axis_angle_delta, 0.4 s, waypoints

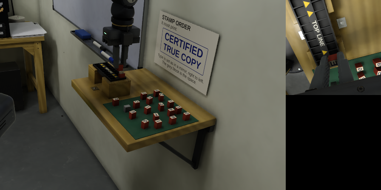R 405 -342 932, 0 0 -100, 60 -80 0, 16. Base. Camera -500 -464 1304, 88 3 -47, 9 -99 9

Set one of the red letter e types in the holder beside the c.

position: 0.0 -0.1 -2.0; gripper: 0.0
base: 0.0 0.0 0.0
